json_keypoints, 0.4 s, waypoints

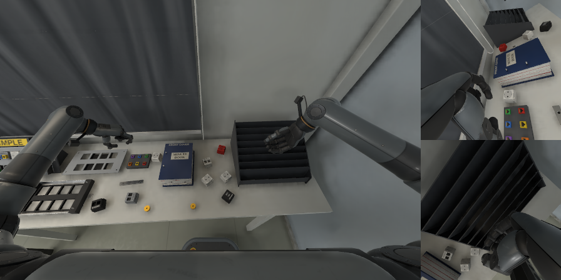R 500 -250 253, -3 87 -50, 2 -50 -87, 13, tips 17 32 123, 25 62 125, 6 61 125, -14 62 121. L 539 421 188, 0 0 -100, -51 86 0, 21, tips 17 -21 107, 26 -72 109, 6 -44 75, -13 -40 67. Base. Head 0 50. Camera 126 0 722, 64 0 -77, 0 -100 0
{"right": {"points": [503.9, -353.9, 312.3, 499.9, -241.5, 267.3, 500.5, -258.0, 238.4], "thumb": [17.0, 31.8, 123.1], "index": [24.9, 61.9, 124.8], "middle": [5.6, 61.3, 124.6], "ring": [-13.9, 61.7, 120.9]}, "left": {"points": [539.3, 421.5, 308.3, 528.6, 438.5, 188.3, 549.3, 403.4, 188.4], "thumb": [17.3, -20.5, 107.4], "index": [26.3, -71.9, 108.8], "middle": [5.6, -43.7, 74.7], "ring": [-13.1, -40.2, 66.6]}, "base": [0.0, 0.0, 0.000], "head": [-0.002, 0.880]}

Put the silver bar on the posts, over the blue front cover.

{"right": {"points": [503.9, -354.0, 312.2, 500.0, -241.3, 267.7, 500.6, -258.4, 237.7], "thumb": [17.0, 31.6, 123.1], "index": [24.4, 61.8, 124.7], "middle": [5.6, 61.2, 124.5], "ring": [-13.7, 62.0, 121.3]}, "left": {"points": [522.9, 423.8, 289.2, 510.7, 436.5, 169.1, 534.6, 409.9, 169.2], "thumb": [17.8, -23.5, 106.9], "index": [26.3, -68.9, 108.3], "middle": [5.6, -43.7, 74.8], "ring": [-13.1, -40.2, 66.9]}, "base": [-0.3, 0.0, 0.000]}
